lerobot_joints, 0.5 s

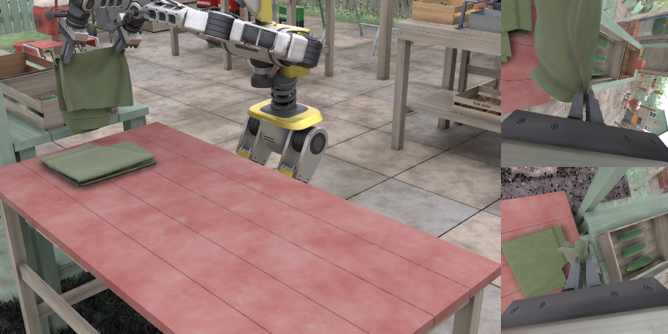R joints 121 22 -120 48 98 -90 21, 620 -308 1138, 25 -35 -90, -9 -94 34, 7. L joints 112 -20 -90 51 118 -52 67, 431 -310 1136, 13 -69 -71, -11 -72 68, 7. Torso joints 386. Base. Camera 1469 1594 1609, -59 -70 -40, -75 66 -3
{"right_j1.pos": 121.3, "right_j2.pos": 22.3, "right_j3.pos": -119.8, "right_j4.pos": 48.4, "right_j5.pos": 97.5, "right_j6.pos": -90.3, "right_j7.pos": 21.2, "right_grip.pos": 6, "left_j1.pos": 112.3, "left_j2.pos": -20.2, "left_j3.pos": -90.4, "left_j4.pos": 51.3, "left_j5.pos": 117.6, "left_j6.pos": -52.4, "left_j7.pos": 67.3, "left_grip.pos": 6, "t1.pos": 386.4, "forward.pos": 0.0, "left.pos": 0.0, "turn_left.pos": 0.0}

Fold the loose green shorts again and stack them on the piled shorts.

{"right_j1.pos": 121.5, "right_j2.pos": 22.4, "right_j3.pos": -119.8, "right_j4.pos": 48.9, "right_j5.pos": 97.4, "right_j6.pos": -90.2, "right_j7.pos": 21.4, "right_grip.pos": 5, "left_j1.pos": 112.4, "left_j2.pos": -20.0, "left_j3.pos": -90.3, "left_j4.pos": 51.7, "left_j5.pos": 117.6, "left_j6.pos": -52.2, "left_j7.pos": 67.5, "left_grip.pos": 6, "t1.pos": 386.5, "forward.pos": 19.4, "left.pos": 0.0, "turn_left.pos": -0.1}
